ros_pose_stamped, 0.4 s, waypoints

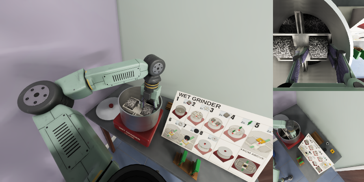R 584 -65 193, -1 0 -100, -51 -86 1, 63. Base. Camera 242 1 581, 78 0 -62, 1 -100 0
pose: {position: {x: 0.5842, y: -0.0653, z: 0.1931}, orientation: {x: 0.964, y: -0.266, z: -0.004, w: 0.003}}
gripper: {position: 0.0628}
base: {forward: 0.0000, left: 0.0000, turn_left: 0.000}

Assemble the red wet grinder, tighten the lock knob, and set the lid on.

pose: {position: {x: 0.5742, y: -0.0654, z: 0.2631}, orientation: {x: 0.964, y: -0.266, z: -0.003, w: 0.003}}
gripper: {position: 0.0327}
base: {forward: -0.0010, left: 0.0000, turn_left: 0.000}
